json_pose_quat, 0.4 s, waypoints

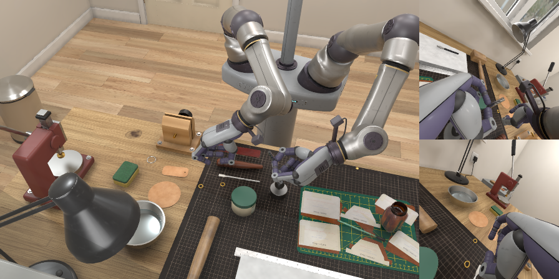R 645 9 67, 11 -1 -99, 41 -91 6, 6, tips 17 31 113, 25 71 114, 5 36 99, -11 31 88. L 628 165 141, -7 -95 -31, -97 -1 26, 0, tips 17 -39 114, 24 -59 114, 5 -32 79, -11 -28 71. Camera 1287 339 900, -62 -33 -71, -45 89 -2
{"right": {"position": [0.645, 0.009, 0.067], "rotation": [0.017, 0.976, 0.209, 0.055], "gripper": 0.006, "thumb": [0.017, 0.031, 0.113], "index": [0.025, 0.071, 0.114], "middle": [0.005, 0.036, 0.099], "ring": [-0.011, 0.031, 0.088]}, "left": {"position": [0.628, 0.165, 0.141], "rotation": [0.481, 0.627, -0.512, 0.337], "gripper": 0.000, "thumb": [0.017, -0.039, 0.114], "index": [0.024, -0.059, 0.114], "middle": [0.005, -0.032, 0.079], "ring": [-0.011, -0.028, 0.071]}}

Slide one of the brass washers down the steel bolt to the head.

{"right": {"position": [0.651, 0.052, 0.020], "rotation": [-0.001, 0.982, 0.177, 0.066], "index": [0.025, 0.071, 0.115], "ring": [-0.011, 0.031, 0.089]}, "left": {"position": [0.612, 0.205, 0.147], "rotation": [0.566, 0.501, -0.545, 0.363], "thumb": [0.018, -0.046, 0.108], "index": [0.023, -0.052, 0.110]}}
